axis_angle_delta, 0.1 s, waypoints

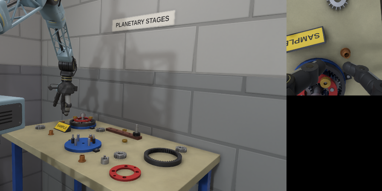R 799 258 93, 0 6 -100, 59 80 5, 30, tips 0 -28 176, 30 124 157, 0 26 178, -30 124 157. Base. Camera -239 -569 348, 94 31 -11, 32 -95 5

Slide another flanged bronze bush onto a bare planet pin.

position: 1.8 2.8 -2.8; rotation: -0.18 -0.36 0.92 6.3; gripper: 3.0; thumb: 0.0 0.0 0.0; index: 0.0 -0.1 0.1; middle: 0.0 0.0 0.0; ring: 0.0 0.0 0.0
base: 0.0 0.0 0.0
